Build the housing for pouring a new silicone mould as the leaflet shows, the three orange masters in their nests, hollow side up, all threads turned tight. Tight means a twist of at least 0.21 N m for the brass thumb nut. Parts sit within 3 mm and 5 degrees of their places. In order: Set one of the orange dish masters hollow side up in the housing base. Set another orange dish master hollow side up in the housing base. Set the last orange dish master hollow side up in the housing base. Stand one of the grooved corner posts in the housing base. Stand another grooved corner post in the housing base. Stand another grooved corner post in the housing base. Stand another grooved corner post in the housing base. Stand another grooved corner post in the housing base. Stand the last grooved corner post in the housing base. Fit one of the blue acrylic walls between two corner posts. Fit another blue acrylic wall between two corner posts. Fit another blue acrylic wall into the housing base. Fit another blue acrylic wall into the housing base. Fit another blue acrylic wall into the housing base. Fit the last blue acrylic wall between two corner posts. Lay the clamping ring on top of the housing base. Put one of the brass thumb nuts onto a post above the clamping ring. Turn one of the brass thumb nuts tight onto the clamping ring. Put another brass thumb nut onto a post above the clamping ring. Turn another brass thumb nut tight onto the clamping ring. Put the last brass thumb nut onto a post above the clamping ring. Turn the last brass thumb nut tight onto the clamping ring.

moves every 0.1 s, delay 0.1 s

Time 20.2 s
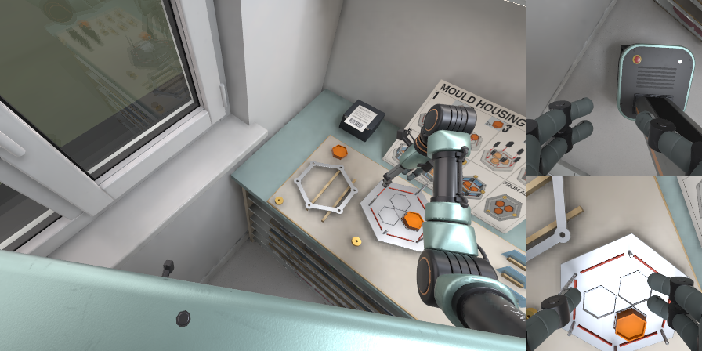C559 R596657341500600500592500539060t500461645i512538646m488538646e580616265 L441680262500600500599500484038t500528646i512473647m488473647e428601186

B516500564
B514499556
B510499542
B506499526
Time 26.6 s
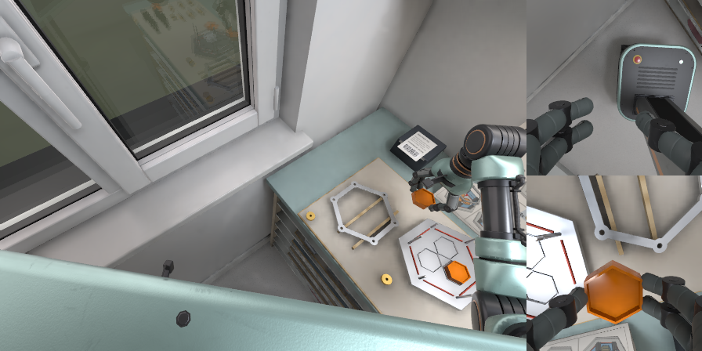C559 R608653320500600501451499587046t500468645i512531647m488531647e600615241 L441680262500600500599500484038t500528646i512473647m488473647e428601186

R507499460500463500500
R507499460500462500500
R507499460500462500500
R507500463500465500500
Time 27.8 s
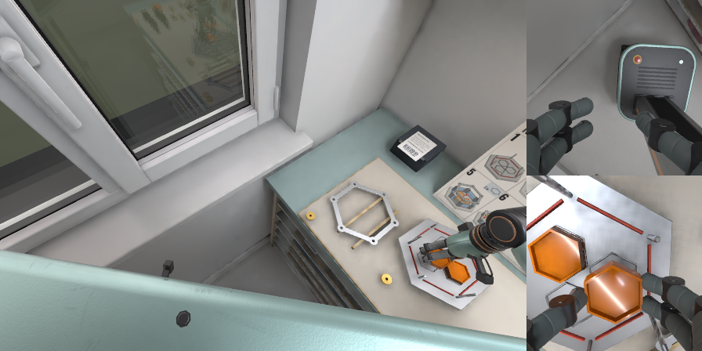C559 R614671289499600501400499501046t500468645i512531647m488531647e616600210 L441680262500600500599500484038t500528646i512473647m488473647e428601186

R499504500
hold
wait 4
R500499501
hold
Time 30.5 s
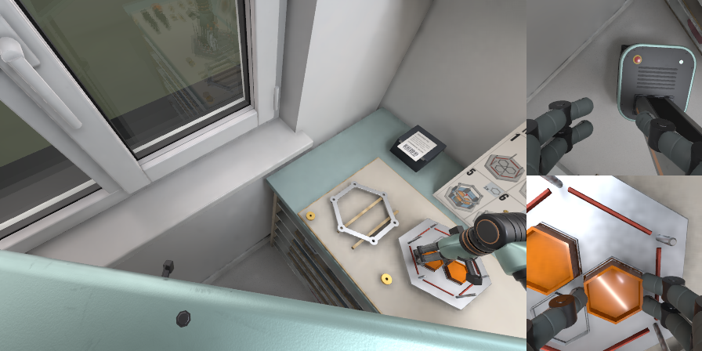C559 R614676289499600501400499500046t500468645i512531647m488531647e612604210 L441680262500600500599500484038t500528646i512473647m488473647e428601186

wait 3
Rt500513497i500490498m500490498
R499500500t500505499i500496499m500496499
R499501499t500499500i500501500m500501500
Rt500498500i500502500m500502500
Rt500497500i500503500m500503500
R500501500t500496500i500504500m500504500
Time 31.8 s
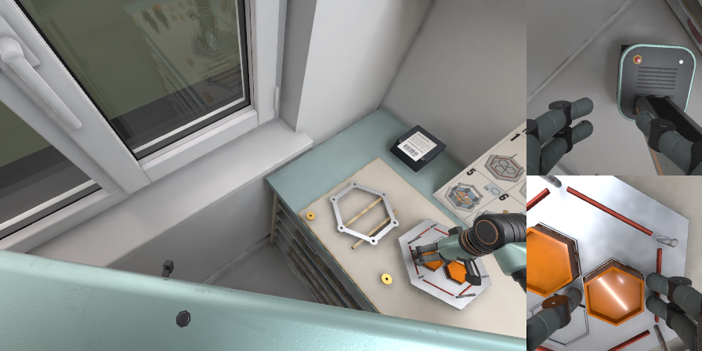C559 R614676289499600501400499500060t500461645i512538646m488538646e612605210 L441680262500600500599500484038t500528646i512473647m488473647e428601186

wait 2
R499497500
R499489500
R499480500
R499468500499500499500
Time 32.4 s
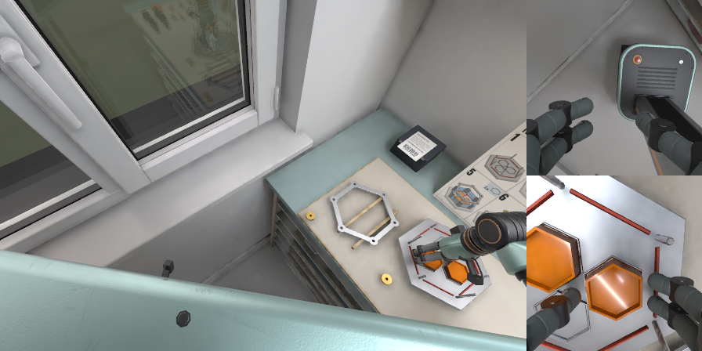C559 R614672289499600501400499500060t500461645i512538646m488538646e615602210 L441680262500600500599500484038t500528646i512473647m488473647e428601186

R499460500
R499459500
R499466499
R498479500
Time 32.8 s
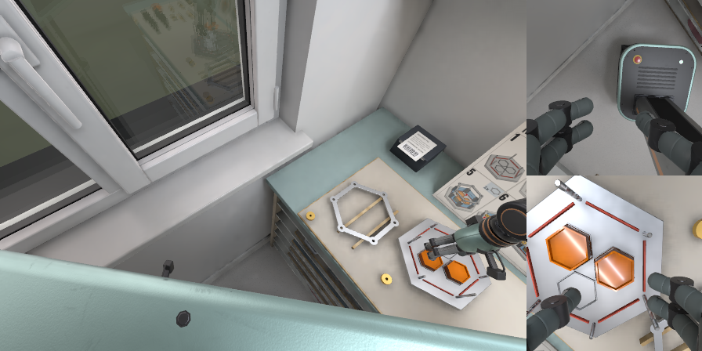C559 R614658289501600500400501500060t500461645i512538646m488538646e624590211 L441680262500600500599500484038t500528646i512473647m488473647e428601186

hold
hold
hold
R500499500
R500495500e499498500 L499496500e501496500
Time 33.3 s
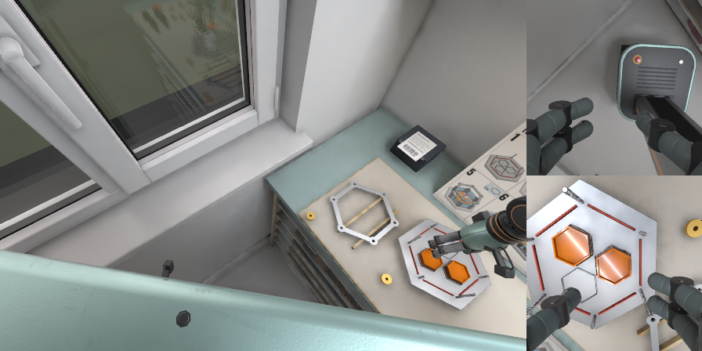C559 R613655289500600500400500500060t500461645i512538646m488538646e629582213 L441680262500600500599500484038t500528646i512473647m488473647e428601186

R499488500e499491500 L499488500e501488500
R499480500e500481500 L499480500e500481500
R499473499e503472501 L499475499e500477499
R499470499e505467502 L499472499e500475499
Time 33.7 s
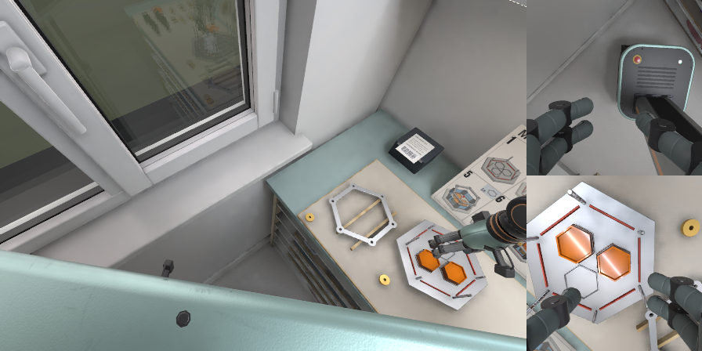C559 R614654289500600500400500500060t500461645i512538646m488538646e629579213 L441679262500600500599500484038t500528646i512473647m488473647e428599186

R499474499e502473501 L499475500e500477499
R499477500e500478500 L499477500e500478500
R499481500e497485499 L499481500e500480501
R499487500e495493498 L499487500e501483501
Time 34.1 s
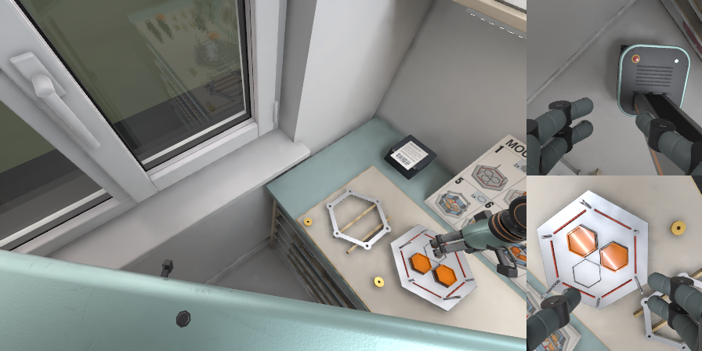C559 R614653289500600500400500500060t500461645i512538646m488538646e629579213 L441678262500600500599500484038t500528646i512473647m488473647e428599186

hold
hold
hold
hold
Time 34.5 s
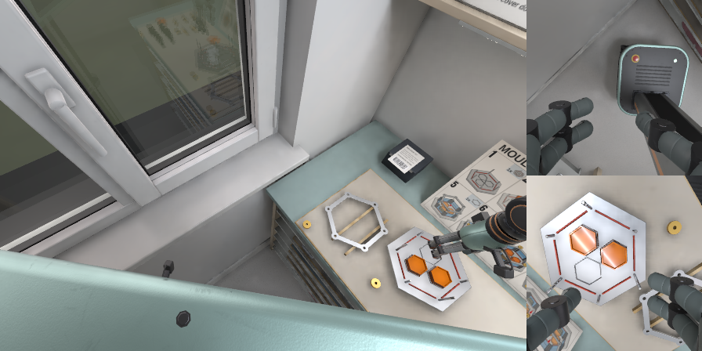C559 R614655289500600500400500500060t500461645i512538646m488538646e628582213 L441680262500600500599500484038t500528646i512473647m488473647e428601186

hold
B500500496
B498498484
B496496466
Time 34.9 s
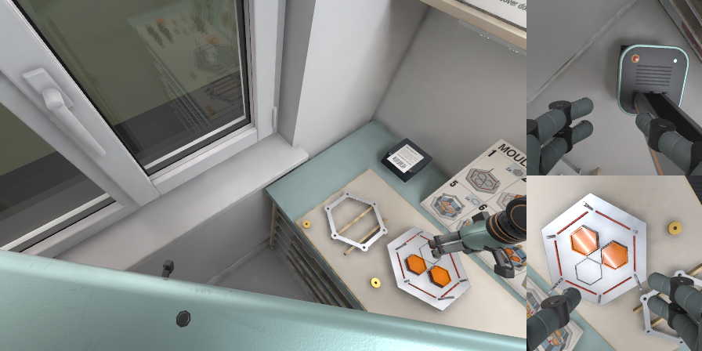C559 R614655289500600500400500500060t500461645i512538646m488538646e629582212 L441680262500600500599500484038t500528646i512473647m488473647e428601186

B494494450
L501499498 B493493440
B493492439
B494493446
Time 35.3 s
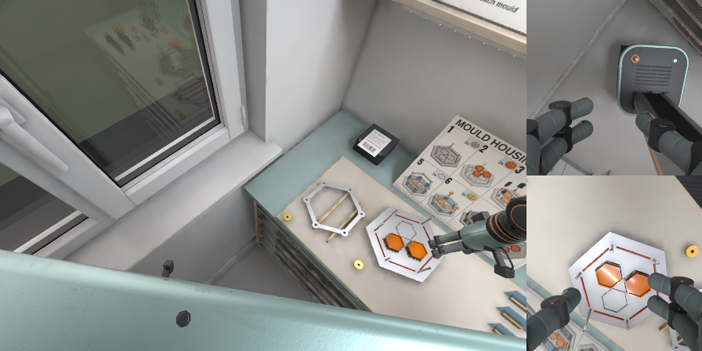C559 R613655289500600500400500500060t500461645i512538646m488538646e628582213 L441680262500600500599500484038t500528646i512473647m488473647e428601186

B496495460
B498498479
B500498488
B503496479
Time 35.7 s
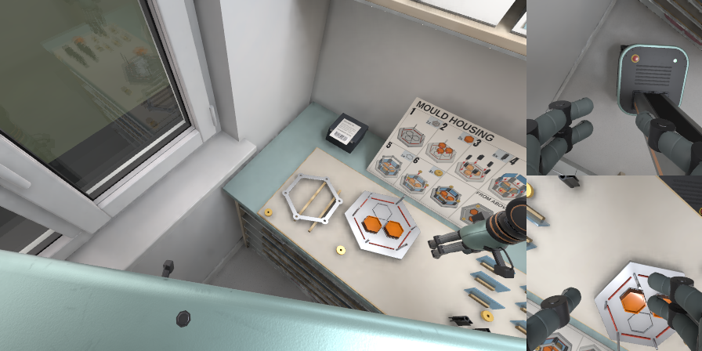C559 R613655289500600500400500500060t500461645i512538646m488538646e628582214 L441680262500600500599500484038t500528646i512473647m488473647e427601187

B505491461
B506487447
B506485440
B506486443
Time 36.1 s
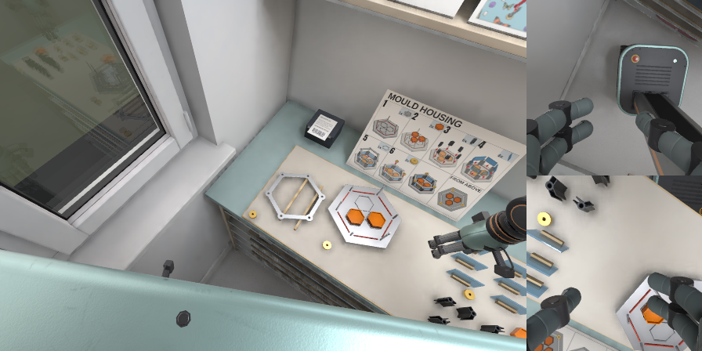C559 R614655289500600500400500500060t500461645i512538646m488538646e629582212 L441680262500600500599500484038t500528646i512473647m488473647e429601186

B505488453
B503493469
hold
hold
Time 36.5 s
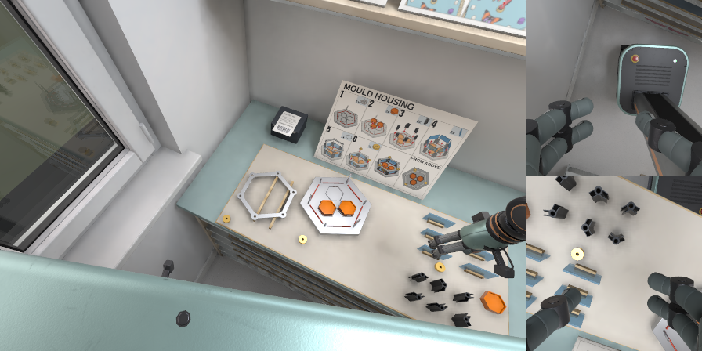C559 R613655289500600500400500500060t500461645i512538646m488538646e627582213 L440680262499600500599501484038t500528646i512473647m488473647e426601186

hold
hold
hold
R509510494500499500500t500499500
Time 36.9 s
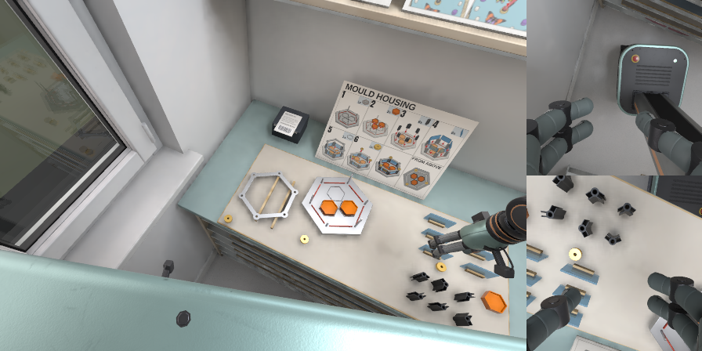C559 R614655289500600500400500500060t500461645i512538646m488538646e629582213 L441680262500600500599500484038t500528646i512473647m488473647e429601186

R516520486
R523530479500498500500
R527535475500497500500
R533538472500497500500
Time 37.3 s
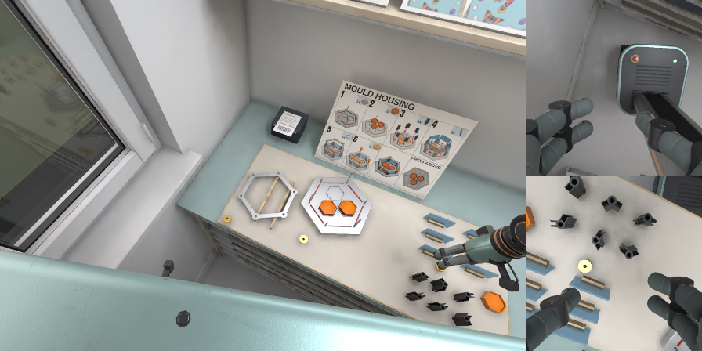C559 R622667281500600500400500497061t500460645i512538646m488538646e631575210 L441680262500600500599500484038t500528646i512473647m488473647e428601186

R538537473500497500500
R540532475500497500500 L499500500
R541527478500497500500
R542518482500497499500
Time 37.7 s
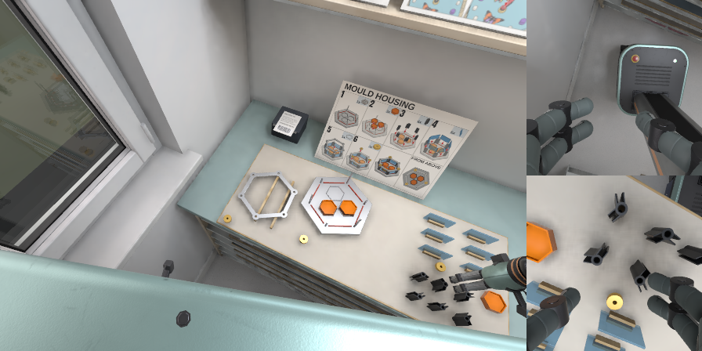C559 R639681271499600500400499493061t500460645i512538646m488538646e629577207 L441680262500600500599500484038t500528646i512473647m488473647e428601186

R542511486501497499500
R543505488500497499500
R543503491500497500500
R534505494500498500500
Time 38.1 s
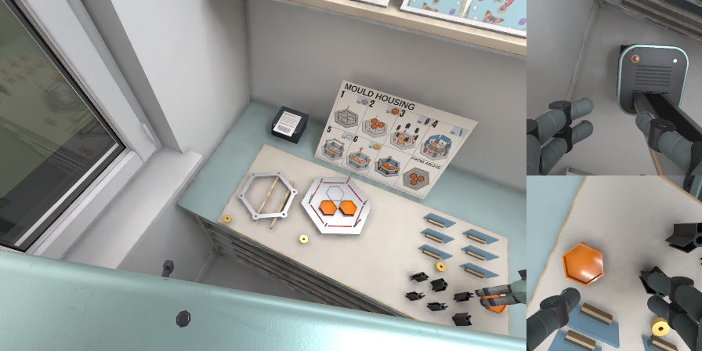C559 R658684265499600500401499489061t500460645i512538646m488538646e628581208 L441680262500600500599500484038t500528646i512473647m488473647e428601186

R523510495500498499500
R510515498
R502517499
R498511500
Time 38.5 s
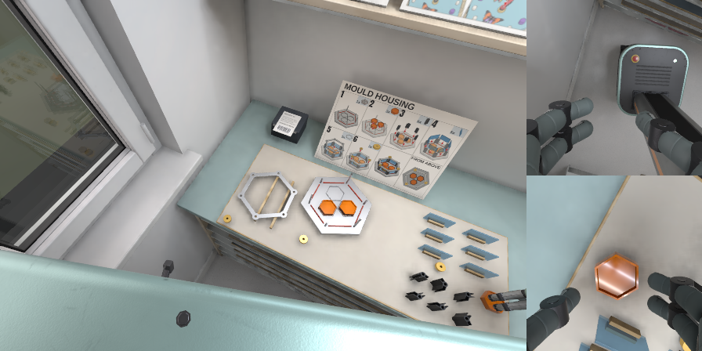C559 R664691264499600500401500487061t500460645i512538646m488538646e623590210 L441680262500600500599500484038t500528646i512473647m488473647e427601186

hold
hold
R500499500500500500500
hold
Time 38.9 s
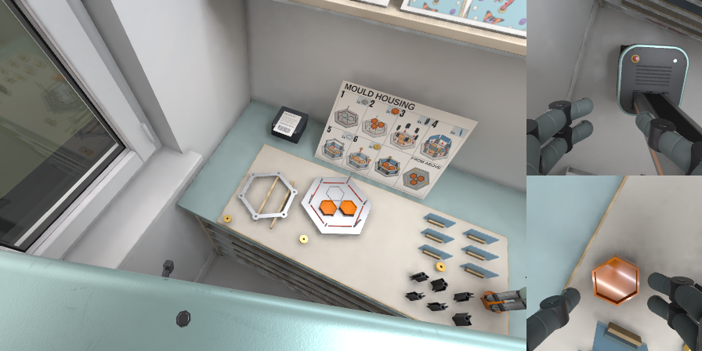C559 R664692264500600500401500487061t500460645i512538646m488538646e623591211 L441680262500600500599500484038t500528646i512473647m488473647e428601186

hold
hold
hold
R498499500
hold
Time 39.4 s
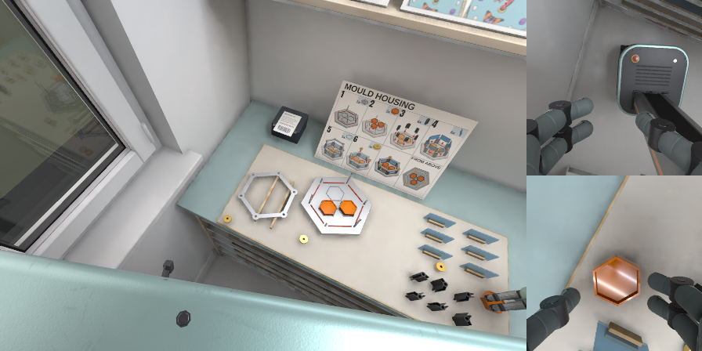C559 R664692264500600500401500487061t500460645i512538646m488538646e623591211 L441680262500600500599500484038t500528646i512473647m488473647e428601186

hold
hold
R498506500
R497514500500501500500
R497517500
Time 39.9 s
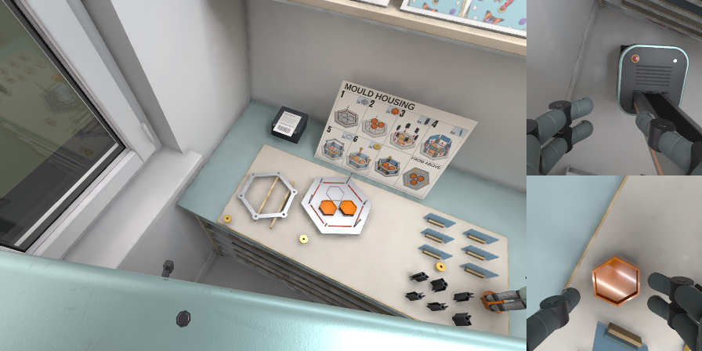C559 R664694264500600500401500487061t500460645i512538646m488538646e621594212 L441680262500600500599500484038t500528646i512473647m488473647e428601186

R499513500
R499507500
hold
hold
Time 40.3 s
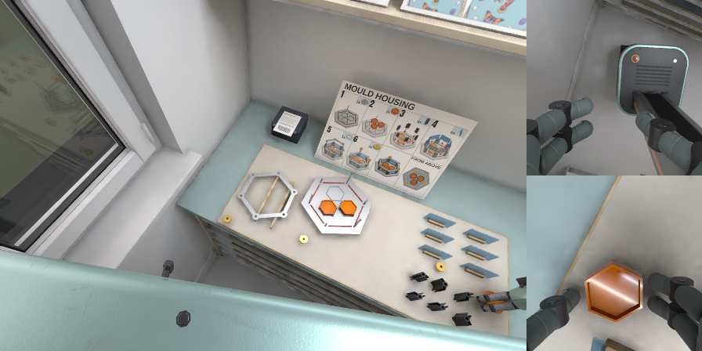C559 R663699264500600500401500488061t500460645i512538646m488538646e619598214 L441680262500600500599500484038t500528646i512473647m488473647e428601186

hold
Rt500505500i500495500m500495500
hold
Rt500505500i500495500m500495500
R499499500t500505500i500495500m500495500
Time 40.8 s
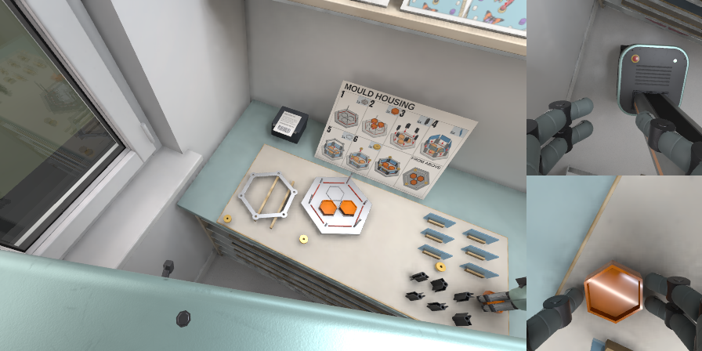C559 R663699264500600500401500488052t500465645i512534647m488534647e619598214 L441680262500600500599500484038t500528646i512473647m488473647e428601186

Rt500505500i500495500m500495500
Rt500505500i500495500m500495500
Rt500502500i500498500m500498500
Rt500508498i500495499m500494499
Rt500514497i500490498m500490498
Rt500516496i500488497m500488497
R499491500t500516496i500487497m500487497
R499477500t500516496
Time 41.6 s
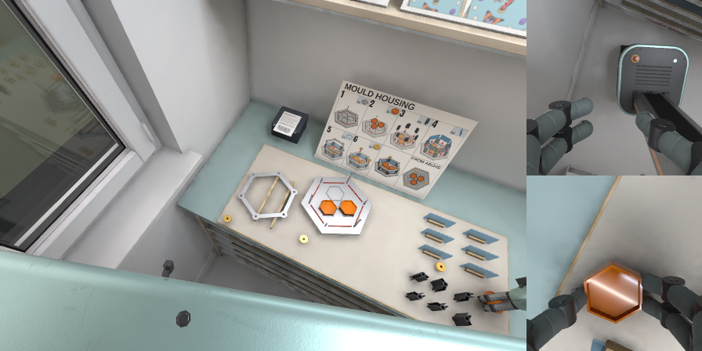C559 R663699264500600500401500488046t500468645i512531646m488531646e619597213 L441680262500600500599500484038t500528646i512473647m488473647e428601186

R499465501
R497461502
R488466509500502500500
R474477520500505500500
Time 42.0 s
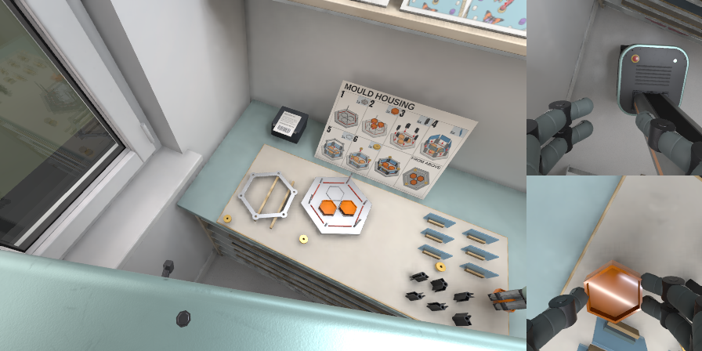C559 R663685265500600500401500488046t500468645i512531646m488531646e628581209 L441680262500600500599500484038t500528646i512473647m488473647e428601187

R462487531500507500500
R455494537500508501500
R452497540500509501500
R452499541500509500500
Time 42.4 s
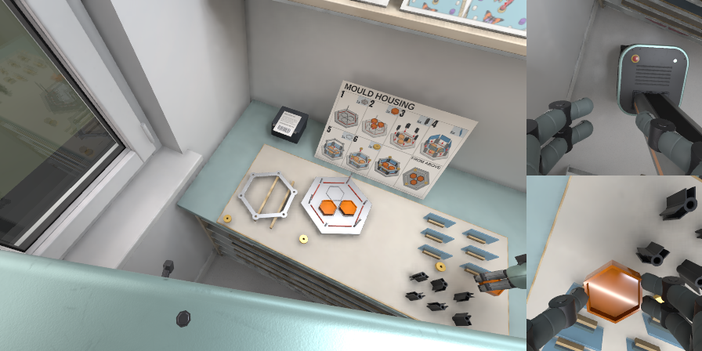C559 R647681278500600500400500498046t500468645i512531646m488531646e624589210 L441680262500600500599500484038t500528646i512473647m488473647e428601186

R452499541500509500500
R452499540500509500500
R452499540500509500500
R451500541500509500500
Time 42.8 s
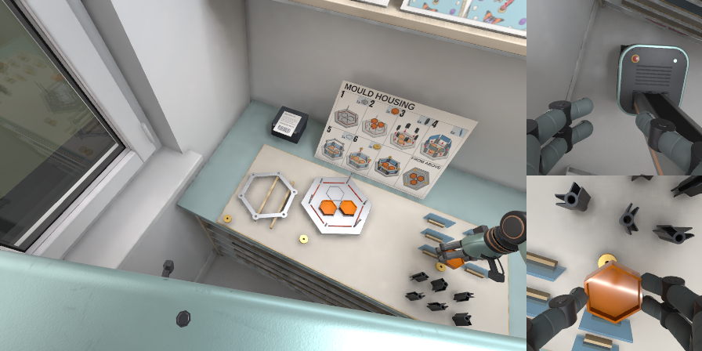C559 R630681293500600500401500510046t500468645i512531646m488531646e614605217 L441680262500600500599500484038t500528646i512473647m488473647e428601186

R452499540500509500500
R451499540501509500500
R451499539501509500500
R451499540500509500500
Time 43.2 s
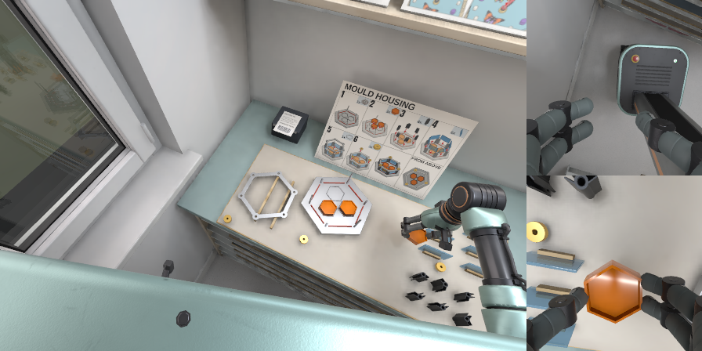C559 R607681312500600500403499525046t500468645i512531646m488531646e590622236 L441680262500600500599500484038t500528646i512473647m488473647e428601186

R453499539500509500500
R451500540500509500500
R452500539500509499500
R453499539500509499500
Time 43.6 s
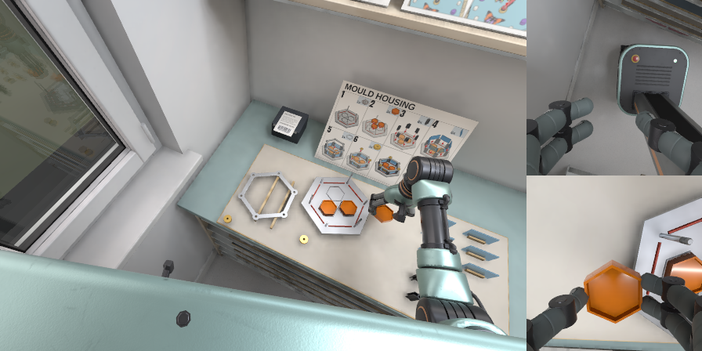C559 R587681329500600500407500538046t500468645i512531646m488531646e570624253 L441680262500600500599500484038t500528646i512473647m488473647e428601186

R453499539501508500500
R454501538501508500500
R462508532500507500500
R473517522500505500500
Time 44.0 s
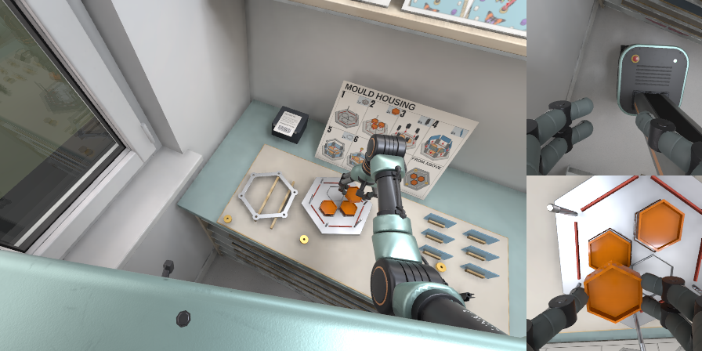C559 R568682346500600500413500549046t500468645i512531646m488531646e557619268 L441680262500600500599500484038t500528646i512473647m488473647e429601186

R484522512501503500500
R494521504
R500515499
R501507498
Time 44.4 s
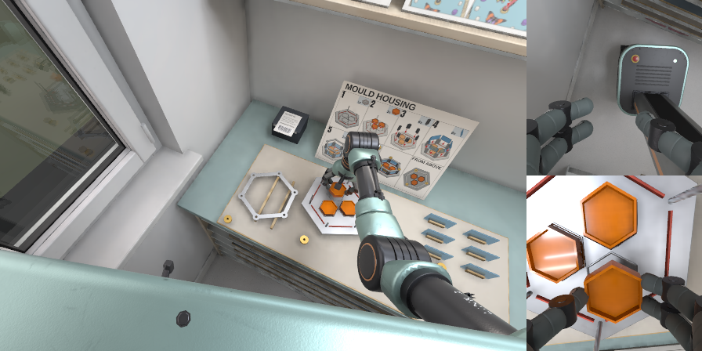C559 R562691350501600500415501552046t500468645i512531646m488531646e555616273 L441680262500600500599500484038t500528646i512473647m488473647e428601186

hold
hold
hold
hold
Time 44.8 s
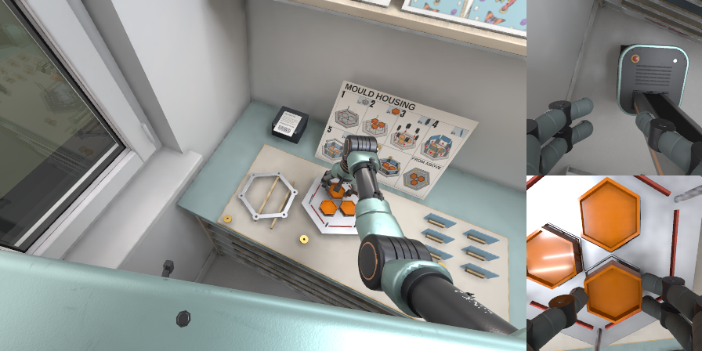C559 R562692350500600500415500552046t500468645i512531646m488531646e555616273 L441680262500600500599500484038t500528646i512473647m488473647e428601186

R501499499
R502499498
hold
hold
hold
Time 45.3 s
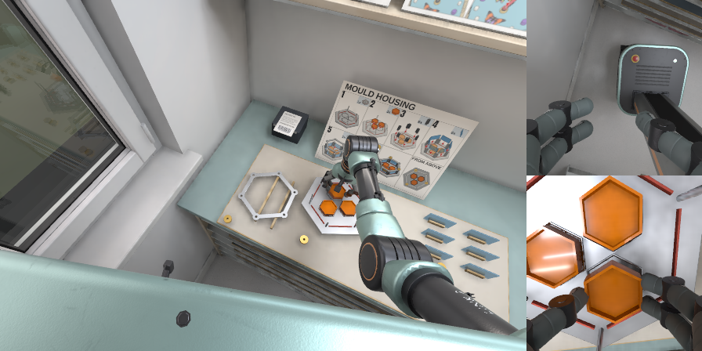C559 R563692350500600500415500552046t500468645i512531646m488531646e556616272 L441680262500600500599500484038t500528646i512473647m488473647e428601186

R499500500
R499502500500501501500
R499503500
R500503499
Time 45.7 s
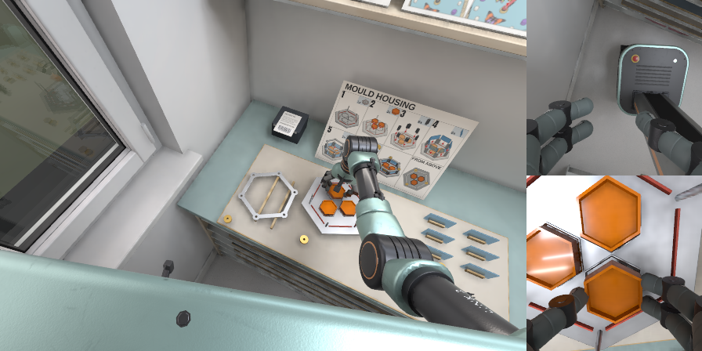C559 R562693350500600500415499553046t500468645i512531646m488531646e556615273 L441680262500600500599500484038t500528646i512473647m488473647e428601186

R500503499
R500503499
R500502499
R500502498
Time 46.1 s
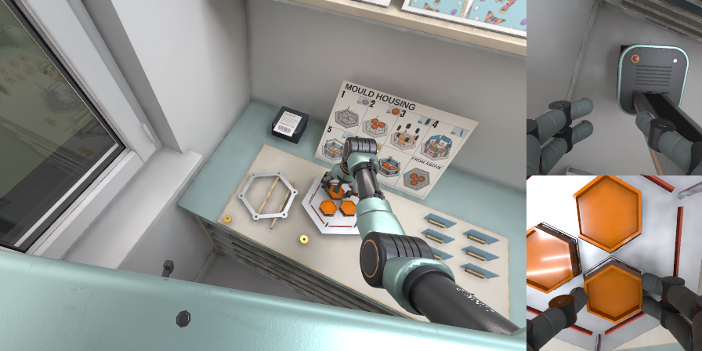C559 R562694351499600500415499553046t500468645i512531646m488531646e556615274 L441680262500600500599500484038t500528646i512473647m488473647e428601186

R500502499
R500502499
R500499499
hold
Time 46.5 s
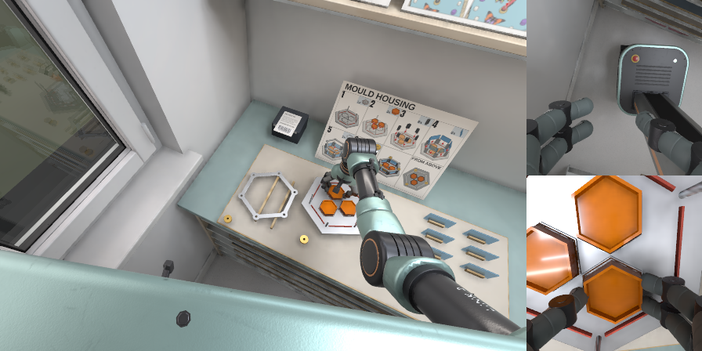C559 R562694351500600500415499553046t500468645i512531646m488531646e556615274 L441680262500600500599500484038t500528646i512473647m488473647e428601186

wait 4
Rt500513497i500490498m500490498
Rt500505499i500496499m500496499
Rt500499500i500501500m500501500
R500499498t500498500i500502500m500502500
Rt500497500i500503500m500503500
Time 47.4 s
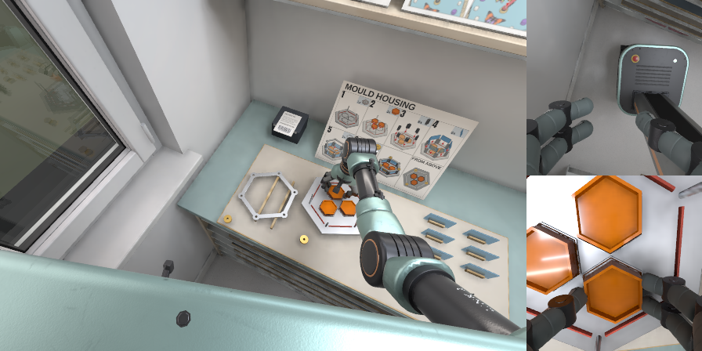C559 R562694351500600500415499553048t500466645i512532646m488532646e556615274 L441680262500600500599500484038t500528646i512473647m488473647e428601186

Rt500496500i500504500m500504500
Rt500494500i500505500m500505500
Rt500496500
Ri500503500m500503500
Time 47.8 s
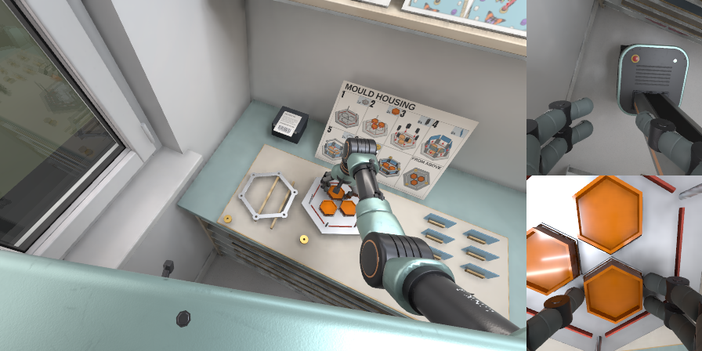C559 R562694350500600500415499553057t500462645i512536646m488536646e556615274 L441680262500600500599500484038t500528646i512473647m488473647e428601186

hold
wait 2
R500498499
R500491499
R500484499
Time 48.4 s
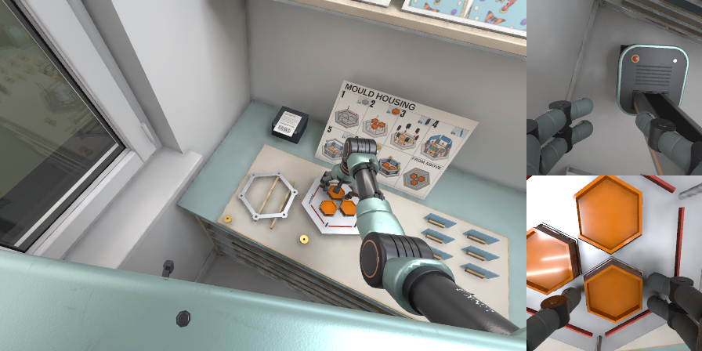C559 R562693350500600500415500553060t500461645i512538646m488538646e556615273 L441680262500600500599500484038t500528646i512473647m488473647e428601186

R499477499500500499500
R499475499
R500482499
hold
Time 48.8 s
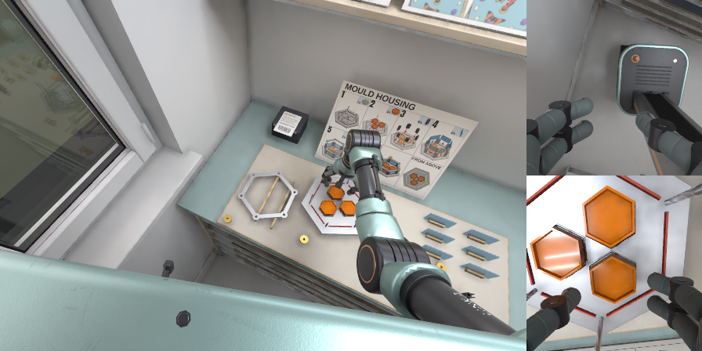C559 R562685350500600500415500553060t500461645i512538646m488538646e555617272 L441680262500600500599500484038t500528646i512473647m488473647e428601186

hold
hold
hold
hold
R502485497500501500500t500508500i500492500m500492500
